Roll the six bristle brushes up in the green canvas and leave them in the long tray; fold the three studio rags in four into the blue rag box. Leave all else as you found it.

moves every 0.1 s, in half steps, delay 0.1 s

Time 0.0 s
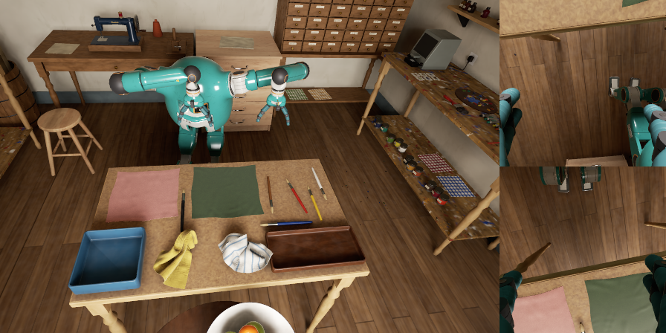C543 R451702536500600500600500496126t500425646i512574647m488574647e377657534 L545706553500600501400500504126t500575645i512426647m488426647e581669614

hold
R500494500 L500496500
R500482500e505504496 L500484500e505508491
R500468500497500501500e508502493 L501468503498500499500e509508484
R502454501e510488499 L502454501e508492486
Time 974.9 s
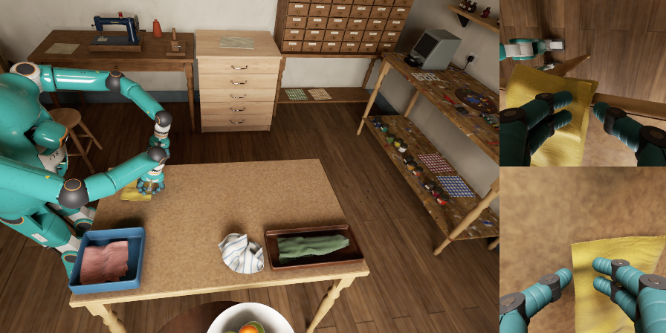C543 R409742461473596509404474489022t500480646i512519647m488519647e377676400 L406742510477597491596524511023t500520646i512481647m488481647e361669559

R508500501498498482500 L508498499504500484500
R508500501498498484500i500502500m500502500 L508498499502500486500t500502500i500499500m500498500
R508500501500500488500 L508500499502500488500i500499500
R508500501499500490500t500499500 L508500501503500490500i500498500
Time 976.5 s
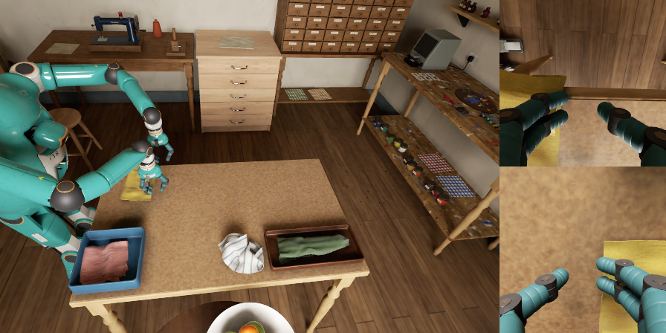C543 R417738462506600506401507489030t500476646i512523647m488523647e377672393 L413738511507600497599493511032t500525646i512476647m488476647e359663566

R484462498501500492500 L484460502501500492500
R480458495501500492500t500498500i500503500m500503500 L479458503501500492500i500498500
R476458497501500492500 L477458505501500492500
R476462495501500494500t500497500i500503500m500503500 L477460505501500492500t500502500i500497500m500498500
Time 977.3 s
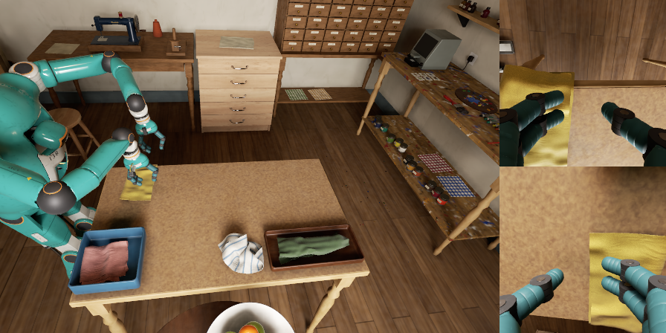C543 R409723461517598507402518489041t500471646i512528647m488528647e375664385 L406723512518598499598483511040t500529646i512472647m488472647e355653575

L500500500
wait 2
B500501499
B499502498
B499504496
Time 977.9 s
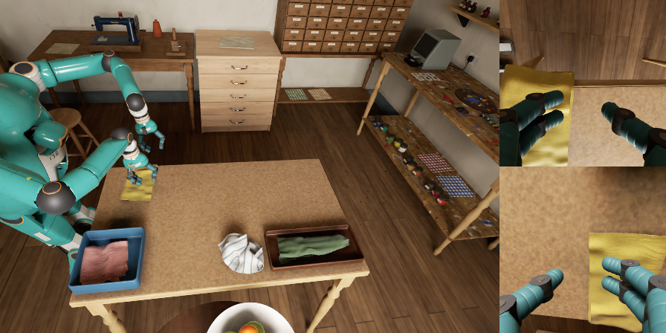C543 R409723461517598507402518489041t500471646i512528647m488528647e375664386 L406723512518598498598483511040t500529646i512472647m488472646e355653575

B499506494
B499508492
B498509490
B498511489
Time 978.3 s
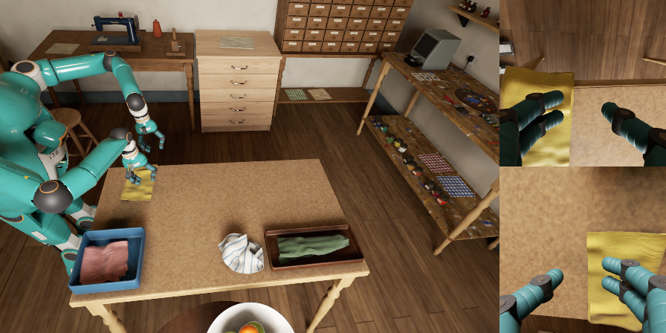C543 R408723461517598507402518491041t500471646i512528647m488528647e373664386 L406723512518598498598483509040t500529646i512472647m488472646e356653576

B498512487
B497514485
B497516484
B497518482
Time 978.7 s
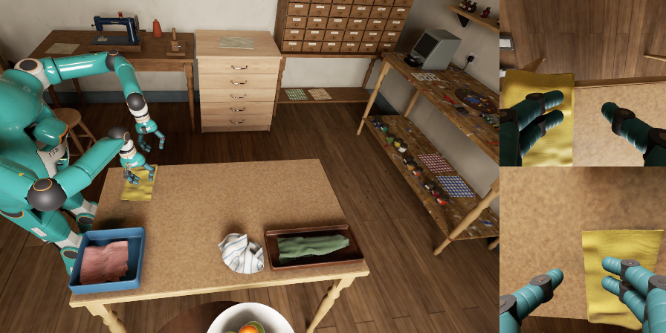C543 R406723461517598506402518495041t500471646i512528647m488528647e368664388 L406723513517598497598483505040t500529646i512472647m488472646e358653579

B497519480
B496520479
B496521478
B496523476
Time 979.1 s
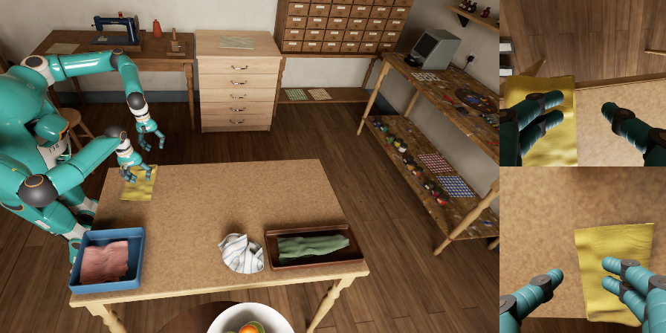C543 R403723462518598505402518501041t500471646i512528647m488528647e361664391 L405723514517598496598483499040t500529646i512472647m488472646e362653582

B495525474
B495526473
B495527472
B495529471
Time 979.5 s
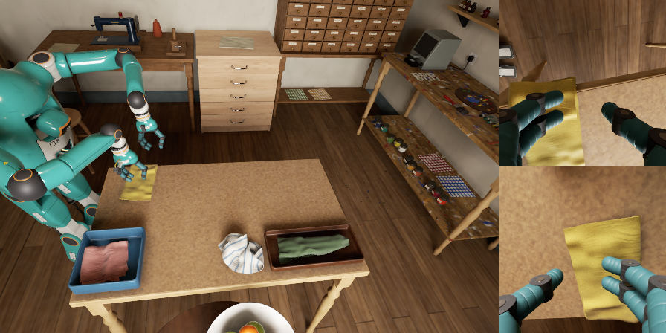C543 R398723464518598504402518510041t500471646i512528647m488528647e349664398 L405723515517598495598483490040t500529646i512472647m488472646e369653587

B495530469
B495531468
B495532467
B495533466
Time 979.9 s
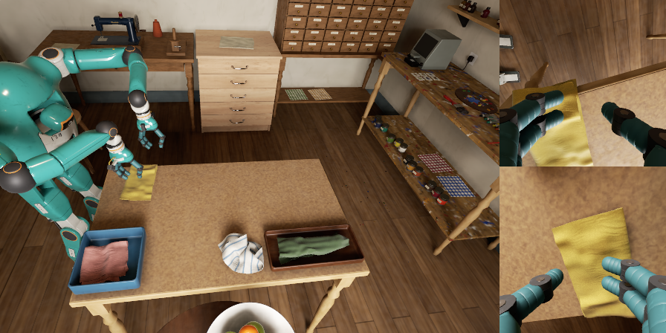C543 R394723466518598502403518518041t500471646i512528647m488528647e340664403 L405723516516598493597483482040t500529646i512472647m488472646e374653591

B494534464
B494535463
B494536463
B494537463
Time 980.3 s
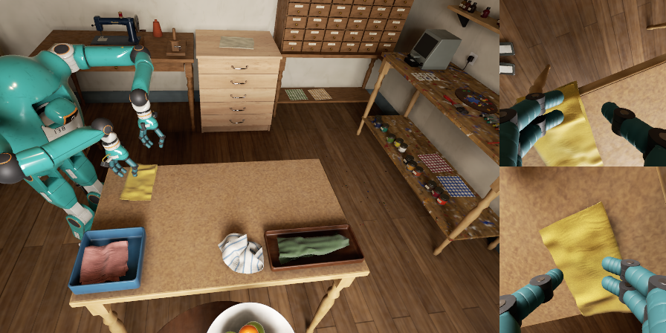C543 R388723470518598500406518530041t500471646i512528647m488528647e326664415 L405723518515598491594483470040t500529646i512472647m488472646e385653596

B494538461
B494538460
B493539460
B493539459
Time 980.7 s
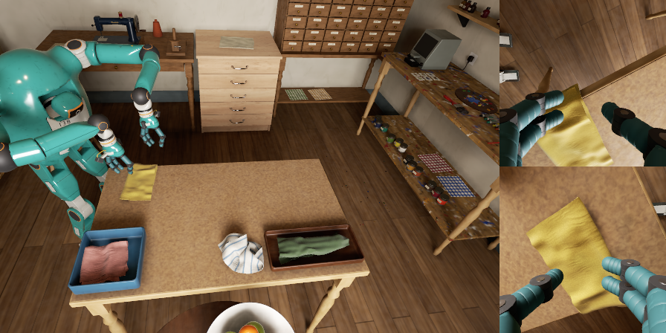C543 R383723474518598498410518540041t500471646i512528647m488528647e318664424 L406723520514598490590483460040t500529646i512472647m488472646e392653599

B494540459
B494541458
B493541458
B493540458
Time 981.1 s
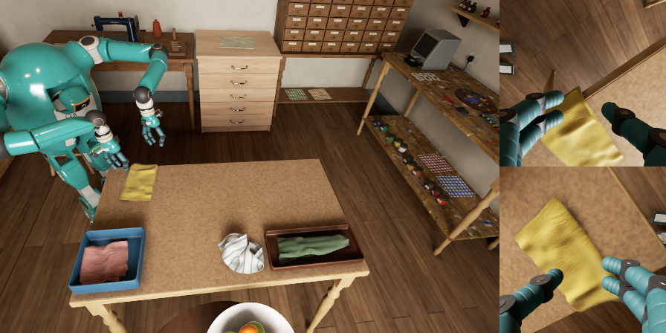C543 R378723479518598495416518552041t500471646i512528647m488528647e304664441 L407723522513598488584483448040t500529646i512472647m488472646e406653603

B493541457
B494541457
B494542457
B493542457
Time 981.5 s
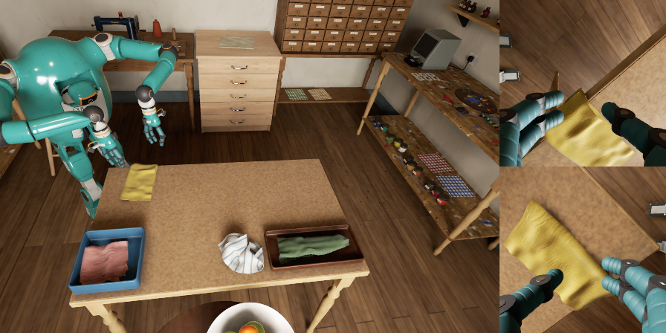C543 R374723484517598493423518561041t500471646i512528647m488528647e298664452 L407723523511598487577483439040t500529646i512472647m488472646e414653603

B493541457
B493541458
B494541458
B494541458
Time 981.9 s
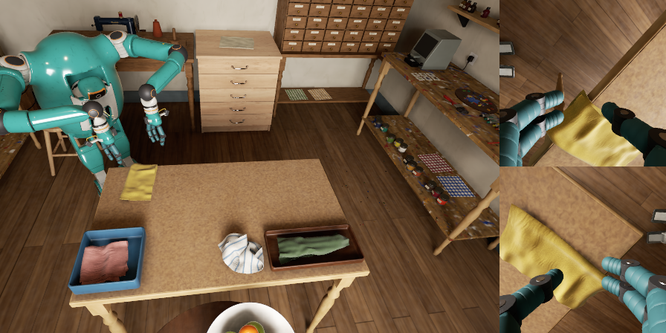C543 R370723490516598491431518571041t500471646i512528647m488528647e290664469 L408723525510598485569483429040t500529646i512472647m488472646e426653603

B493541458
B493540458
B494539459
B494539459
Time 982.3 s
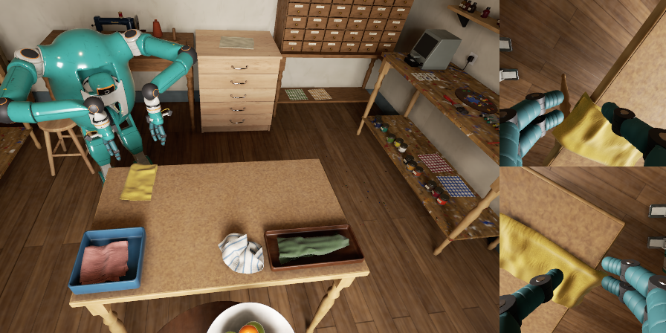C543 R367723497515598489441518579041t500471646i512528647m488528647e286664486 L410723526508598484559483421040t500529646i512472647m488472646e437653602

B494539460
B494538461
B494537462
B494536463
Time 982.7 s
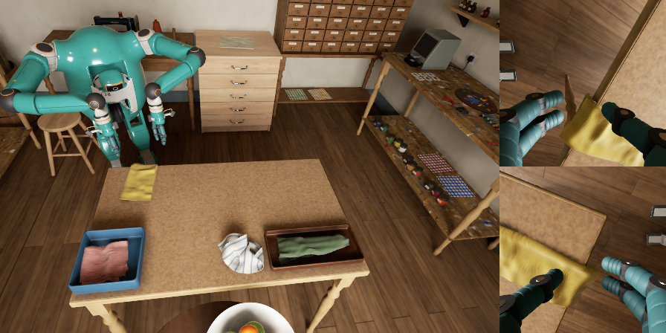C543 R366723503514598488451518585041t500471646i512528647m488528647e283664502 L411723527506598483549483415040t500529646i512472647m488472646e447653599

B494535463
B494534464
B494534465
B494533467
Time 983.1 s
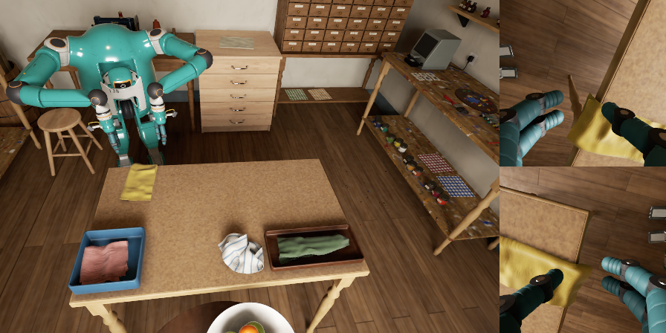C543 R365723510512598486462518591041t500471646i512528647m488528647e283664521 L413723528504598483538483409040t500529646i512472647m488472646e458653595

B495531468
B495530469
B495529470
B495527471
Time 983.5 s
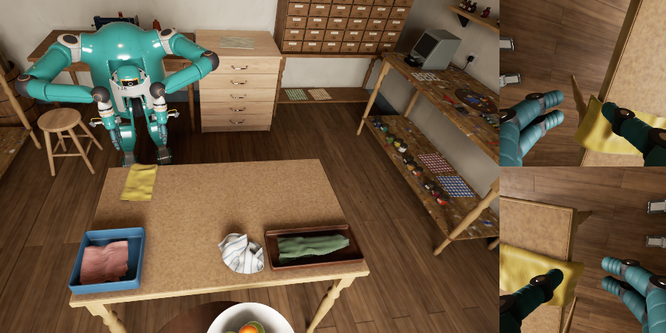C543 R364723515511598485469518594041t500471646i512528647m488528647e283664531 L414723529502598483531483406040t500529646i512472647m488472646e464653592

B495526473
B495525474
B496524476
B496522477
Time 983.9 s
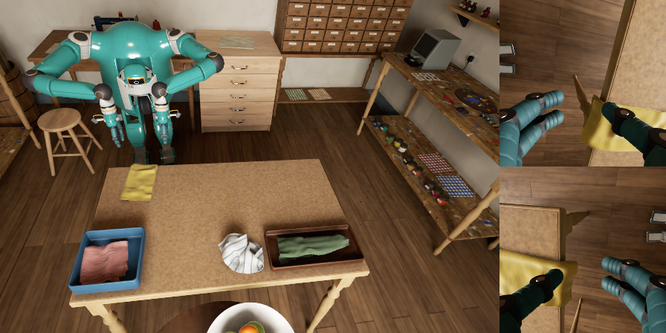C543 R364723519509598484477518596041t500471646i512528647m488528647e285664542 L415723529501598482523483404040t500529646i512472647m488472646e470653588

B496521479
B497519480
B497518481
B497516483
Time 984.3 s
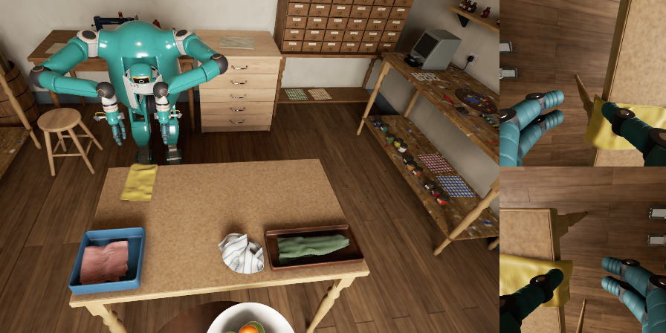C543 R365723523508598484484518597041t500471646i512528647m488528647e288664553 L416723530499598482516483403040t500529646i512472647m488472646e476653584

B497514485
B498512487
B498511489
B498510490
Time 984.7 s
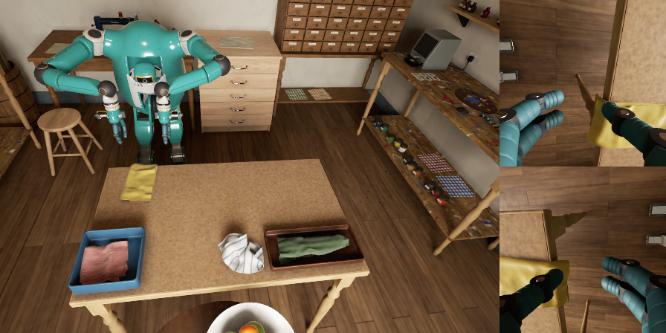C543 R365723525508598483487518598041t500471646i512528647m488528647e289664557 L416723530499598482513483402040t500529646i512472647m488472646e478653582

B498508492
B499506494
B499504496
B500503497
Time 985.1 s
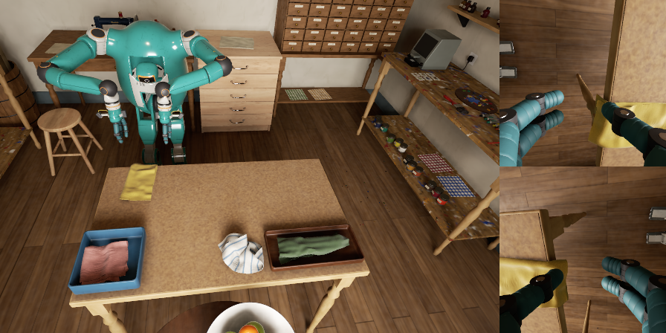C543 R366723526507598483490518598041t500471646i512528647m488528647e290664561 L417723530498598482510483402040t500529646i512472647m488472646e480653580

hold
hold
hold
hold
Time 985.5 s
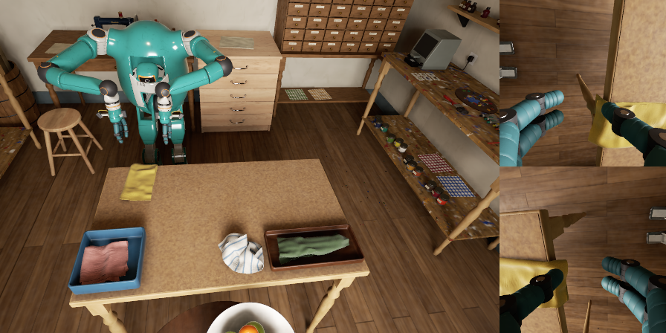C543 R366723526507598483490518598041t500471646i512528647m488528647e291664561 L417723530498598482510483402040t500529646i512472647m488472646e480653580

R504506497496500500500t500498500i500502500m500502500 L496506498496500502500t500502499i500498499m500498500
R509514495494500497500t500497500i500503500m500503500 L493514495494500501500t500504499i500497499m500497500
R511522493492498497500t500496500i500504500m500504500 L491522493492500501500t500504500i500496500m500496501
R513524490489498495500 L489522491488500503500t500504500i500496500m500496500
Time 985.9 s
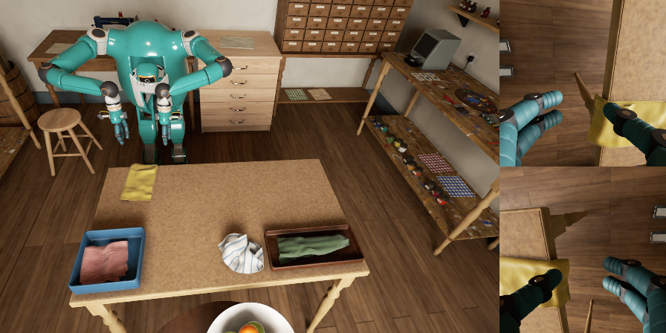C543 R367726525509598480490521597046t500468646i512531647m488530647e291666561 L416726529497598478510479403046t500532645i512469646m488470646e480655580

R515526490489500495500t500496500i500504500m500504500 L487526492488500503500t500504500i500496500m500496500
R515526490488500497500 L485528492488500503500t500504500i500496500m500496500
R516528488487498494500t500496500i500505500m500505500 L485528490486500502500t500504500i500496500m500496500
R516530488487498494500i500503500 L485528488486502502500t500504500i500496500m500496500
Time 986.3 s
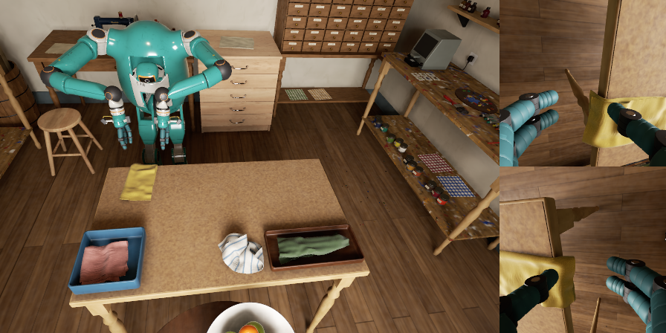C543 R370731523511595472490529595052t500465646i512534647m488534647e292669561 L413731527496595470510471405053t500536645i512466646m488466647e480658579

R516528488487498494500t500495500i500505500m500505500 L485526488486502502500t500504500i500496500m500496500
R516526488487498494500 L487526488486500502500t500504500i500496500m500496500
R516526488486498496500t500495500i500505500m500505500 L489526489486500502500t500504500i500496500m500496500
R513522490486500496500 L489524489486502502500t500504500i500496500m500496500
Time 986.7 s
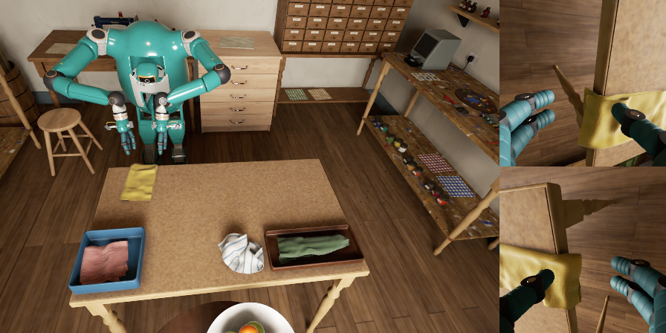C543 R374737520516592463490539592061t500460646i512538647m488538647e292673562 L410736524494592460510461408062t500540645i512461646m488462647e479662579

R511520489488500497500t500496500i500505500m500505500 L489522491488502501500t500504500i500496500m500495500
R511520491488498497500t500496500 L489520491488500501500i500496500
R513518492489498495500t500496500i500504500m500504500 L489518489488500501500t500504500i500496500m500496500
R511518491489500495500t500496500i500504500m500504500 L491520489488502501500t500504500i500496500m500496500
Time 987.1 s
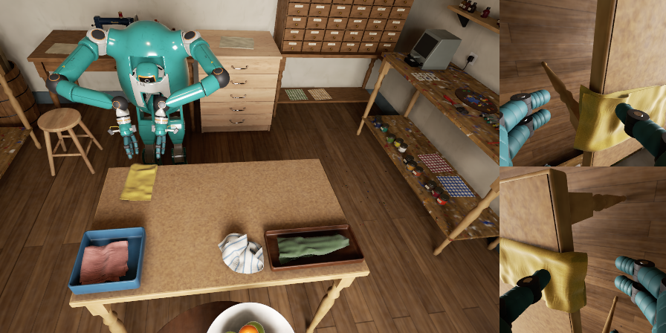C543 R376741518518587455490548587070t500456646i512543647m488543647e294678563 L407741521492587452510453413070t500544645i512457646m488457647e477667579

R511518491488500497500t500496500i500504500m500504500 L491518489486502500500t500504500i500496500m500496500
R511518491486498496500t500496500i500504500m500504500 L491518491486502500500t500503500i500496500m500496500
R511518493486498496500t500496500i500504500m500504500 L491518491488500501500t500504500i500496500m500496500e492518499
R511516493488498497500t500496500i500504500m500504500 L491518489488500501500i500496500e490516499
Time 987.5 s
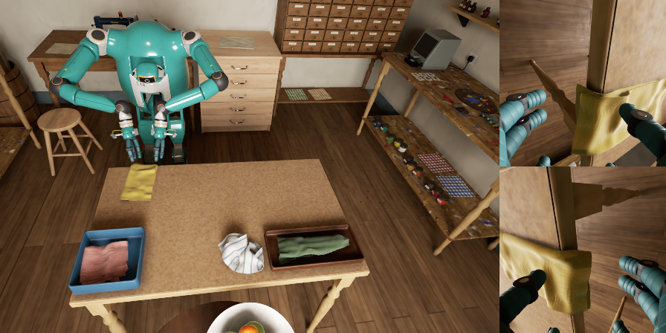C543 R379745516521582447491556583079t500451646i512547647m488547647e295682564 L405745519491582444509444417079t500548646i512453647m488453647e476672579

R509514491490498497500t500496500i500504500m500504500 L491516489488502501500t500505500i500496500m500496500
R509512491490500497500t500496500i500504500m500504500 L491514489488502501500t500503500
R507512491490500497500t500496499i500504499m500504499 L495514489490500501500t500504500i500496500m500495500
R507510489492498497500m500504499 L497512488492500501500m500497500
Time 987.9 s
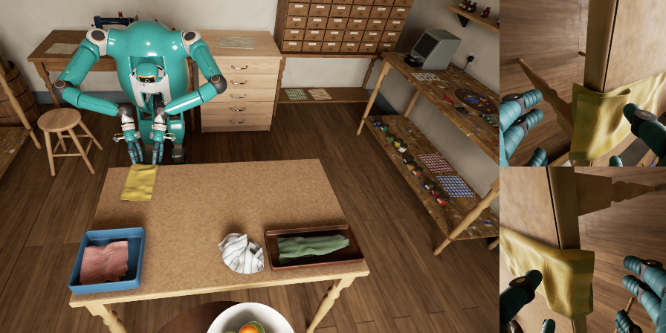C543 R381747514523577441491562578088t500447646i512552647m488552647e296686565 L403748516490577437509437423087t500553646i512449647m488449647e474676579

R505510489494498499500t500496500i500504500m500504500 L497508488494500499500t500505500i500495500m500495500
R503508488494500499500i500503500m500503500 L498506486494500499500
R502506486e504498498 L502506486
R502502484 L502506484498500500500t500501500
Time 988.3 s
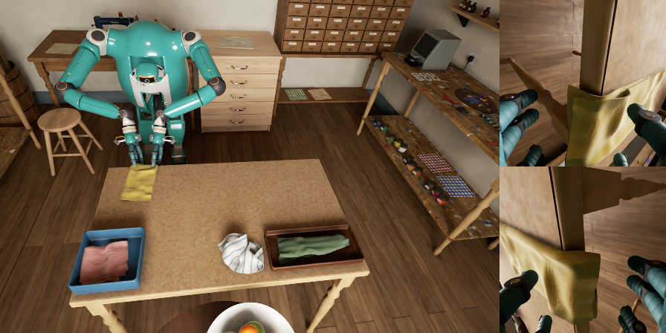C543 R382749511524574438491566575096t500443646i512556647m488556647e297688566 L403750513490574433509434425096t500557646i512444647m488444647e473679580

R502500482498500500500t500501500 L502504484498500500500
R502504482t500501500 L502504482498500500500
R502502480498500500500 L502502480
R505500478m500499500 L503502478498500500500
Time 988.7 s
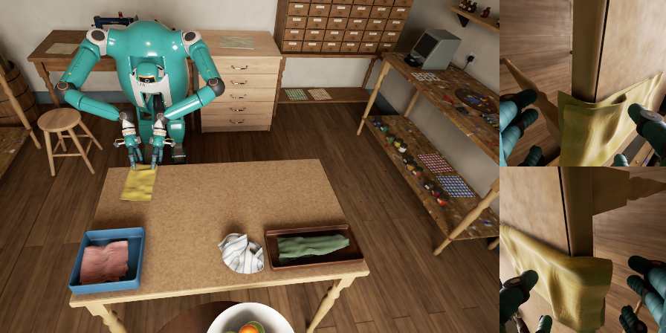C543 R382750507524574437491566574096t500443646i512556647m488556647e298688565 L403751510490573432508433426097t500558646i512444647m488444647e472680579

R502502480498500500500 L502502480
R502502480 L504504482
R502500482 L502502482498500500500
R502500484498500500500t500501500i500499500 L502502484
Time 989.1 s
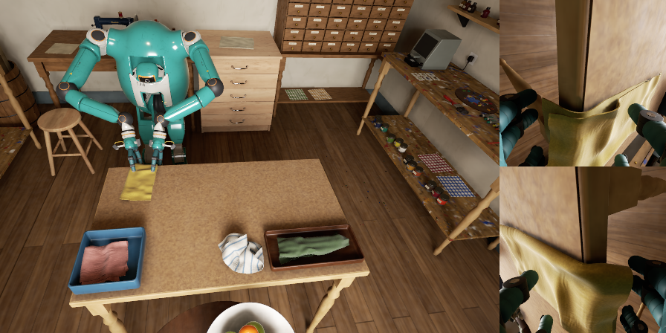C543 R383750503524573436491567574095t500443646i512556647m488555647e300688565 L404751505490572432508432427097t500558646i512444647m488444647e470680579

R501500488 L501502488
R501500490 L501502490
R501500494 Le497492496
hold
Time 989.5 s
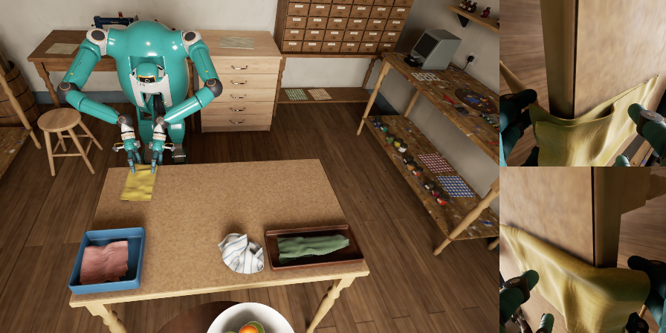C543 R383750500524572436491568573094t500444646i512555647m488555647e301688564 L404751503490572431508432427097t500558646i512444647m488444647e469681579

hold
hold
R500500500 L500498496498500500500i500499500
R500500500498500500500i500499500 L501500492
Rt500504500i500496500m500497500 L501502492498500500500
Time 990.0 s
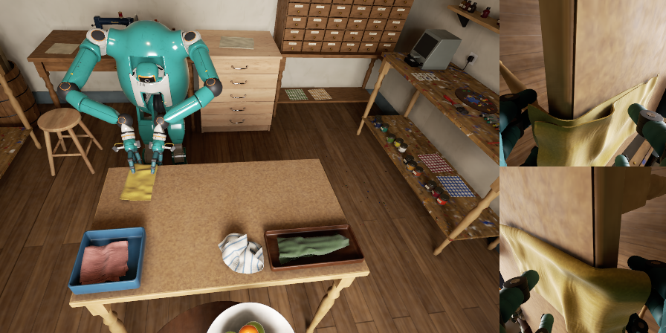C543 R383750500524572436491568573094t500444646i512555647m488555647e301688564 L404751503490572431508431428097t500558646i512444647m488444647e469680578

Rt500499500i500499500m500501500 L501500492t500501500m500499500
R500498500498500500500t500503500i500497500m500497500 L501500492498500500500
Rt500499500i500499500m500500499 L501500492t500499500m500500499
Rt500503500i500496500m500497500 L500500496498500500500t500495500i500503500m500503500
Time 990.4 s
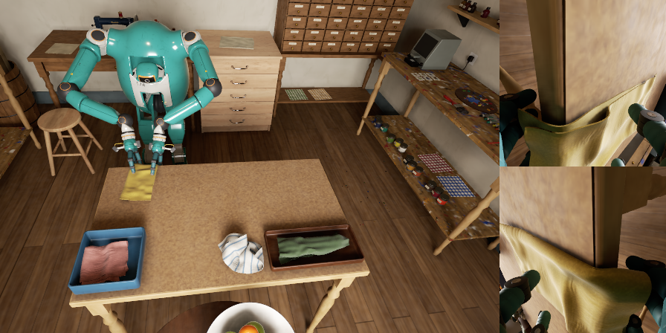C543 R383750500525572435491569572092t500445646i512553646m488555647e301688564 L404751501491571430508430429098t500558646i512443647m488443647e468680578

R500498502t500502500i500498500m500497500 L500496500t500496500
R500496504t500503500i500497500m500497500 L500496504t500496500i500504500m500503500
R500496504t500508500i500494500m500493500 L500494504502500500500t500491501i500507501m500508501
R500498504498500500500t500501500i500498500m500499500 Lt500501500i500501500m500501500
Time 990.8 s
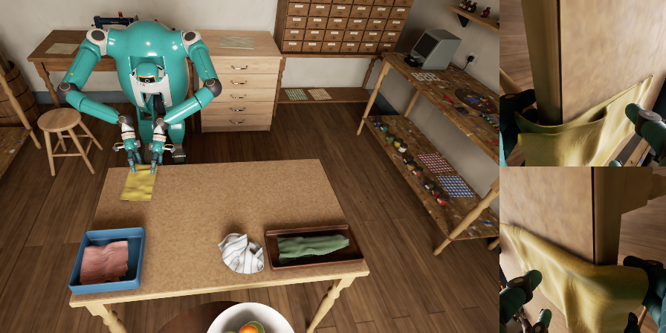C543 R383750501525571434492569572086t500448646i512550646m488551646e301688564 L404751500491570429508430429092t500554646i512446647m488446647e468680578

R500498504t500505500i500494500m500495500 L500496502t500495500i500506500m500506500
R500498504t500499500i500501500m500499500 L499496506t500502499i500501499m500501499
R500496502t500501500i500497500m500496500 L499494508t500499500i500502500m500503500
R500496504t500507500i500492500m500492500 L499496510t500491500i500508500m500508500
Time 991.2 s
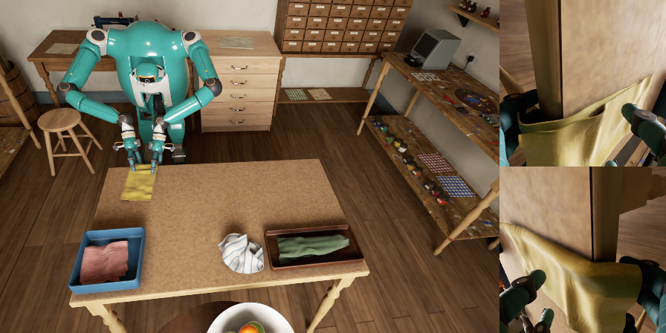C543 R383749502525571434492570571078t500452646i512546646m488547646e300688565 L404750502490571430508431429083t500551646i512451647m488451647e469679578

R500496504t500500499i500499500m500499500 L499498510t500489500i500509500m500510500
R500496504t500505500i500496500m500496500 L499496510t500484499i500512500m500513500
R500496504t500505500i500495500m500495500 L499494508t500491499
R500496504t500502500i500501500m500499500 L499492508t500506500i500497500m500499500
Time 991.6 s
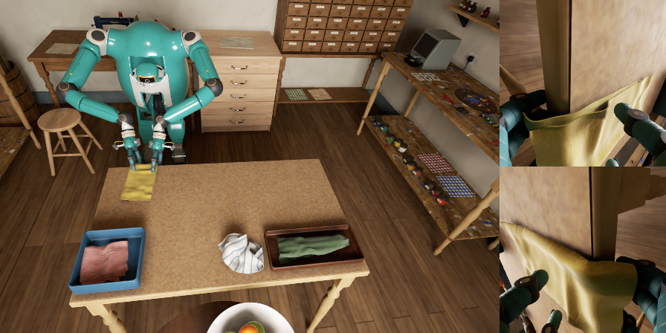C543 R383748502525571434492570571072t500454645i512543647m488543646e300688565 L404750503491571430508430429067t500541646i512457647m488455647e470680578

R500496504t500502500i500499500m500499500 L497488510t500508500i500497499m500500499
R499496506i500501500 L497490512
L499496510t500498500i500500499m500499499
R500502504t500504500i500497500m500496500 L501500508t500492500i500504500m500502500
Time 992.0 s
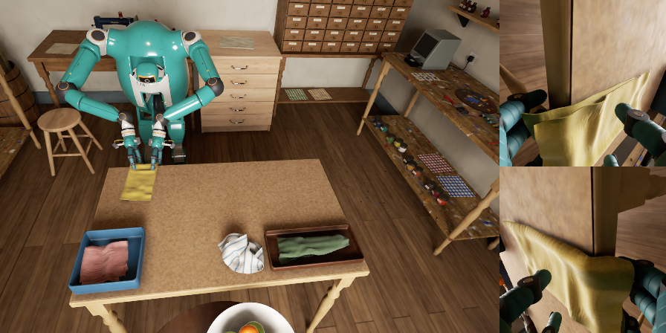C543 R383747503525571434492570571066t500458645i512541647m488541646e299687565 L403748505490570429508430429072t500544645i512455646m488456647e471679579

R500498504t500503500m500497500 L501500508t500490499i500505500m500503500
R499496506t500505500i500496500m500496500 L499498508t500498500i500504500
R499496506t500511498i500491499m500491499 L499496508t500499500i500505500m500505500
R498498504t500501500i500499500m500499500e496494498 L499496506i500505500m500505500
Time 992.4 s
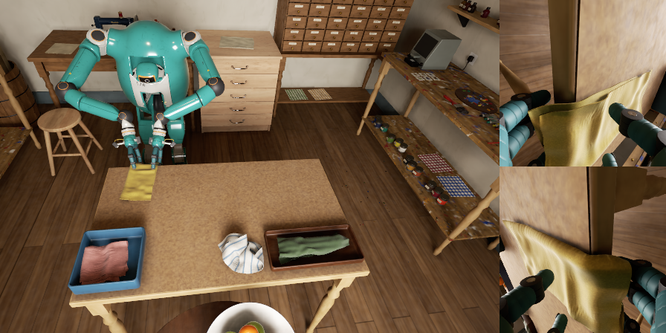C543 R383747504525571434492570571061t500461645i512539647m488538647e299688565 L403748507490571430508430429061t500536645i512459646m488458646e471679579

R498498504t500507499i500494499m500494499e496492498 L499496506t500498500i500505500m500505500
R500496504t500499501i500498501m500499501 L499496506i500505500m500505500
R502494504502500500500t500505500i500496500m500496500 L500496504502500500500t500496500i500502500m500502500
R502496504t500501501 L500496504t500489498i500507499m500507499
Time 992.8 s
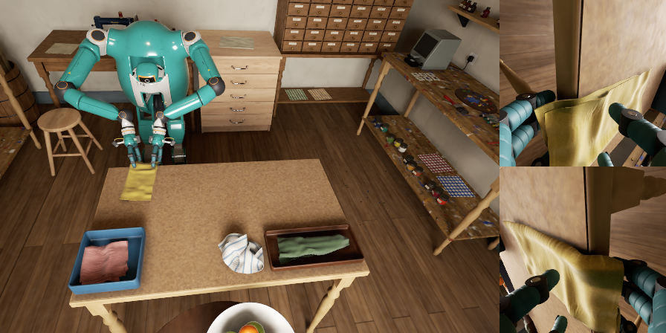C543 R382746505525571434492570571049t500467645i512533646m488533646e298687565 L403747508490571430508431429056t500536645i512464646m488463646e472679579

R500496504t500505500i500497500m500497500 L500496504502500500500t500495500i500505500m500505500
R500498504502500500500t500511498i500492499m500492499 L497496506502500500500m500505500
R500498504t500503500i500495500m500496500 L497496506504500500500t500499501i500504501m500504501
R500496504502500500500t500502500i500498500m500498500 L500494504i500504501m500504501
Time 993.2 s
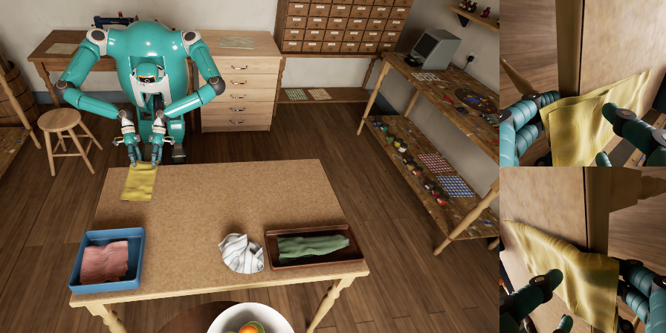C543 R382746506525572435492569572041t500472645i512530646m488530646e298686564 L403746509490572431508432427044t500530645i512469646m488469646e472678579

R500496504t500505499i500495499m500495499 L502496504502500500500t500496500i500505500m500505500
R500496504502500500500t500500501i500500501m500500501 L500496504502500500500t500496500i500505500m500505500
R500496504t500506499i500495500m500496500 L500496504502500500500t500495499i500504499m500504499e500488496
Rt500497501i500499501m500499501 L500496502502500500500t500498500i500502500m500503500
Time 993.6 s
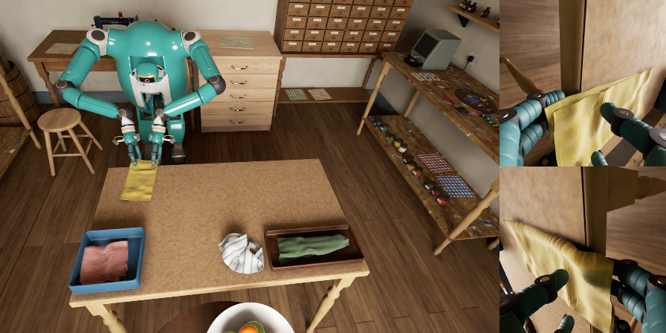C543 R382745507524573436492568573031t500477644i512525646m488525646e298685564 L403745510490573433508433426036t500527645i512474647m488473647e473677579

Ri500499500m500499500 L500500502t500495499i500505499m500505499
Lt500501500i500499500m500500501
Li500500501m500499500
Lt500502501i500499501m500499501
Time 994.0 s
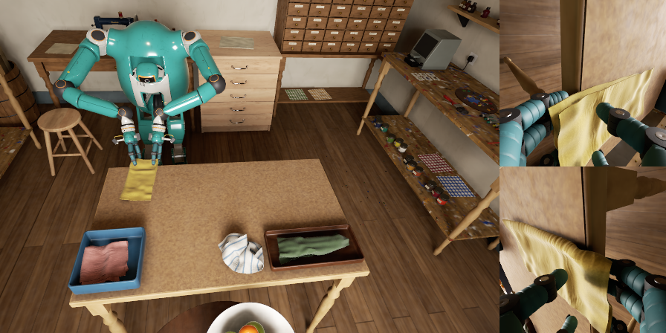C543 R382745507524573436492567573033t500475645i512524647m488524646e297685564 L403745511490574433509434425031t500524645i512476646m488476647e473675578

Lt500501501
Lt500501501m500501500
R498500500t500504499i500497499m500497499 L496500500498500500500t500499500
R494502501498500500500t500502500i500498500m500498500 L494500501496500500500i500502500m500502500
R494502501496500500500t500503499i500497499m500497499 L492502501496500500500t500496499i500504499m500504499
R494500501496500500500t500501501i500499501m500499501 L492502501494500499500t500498500i500502500m500502500
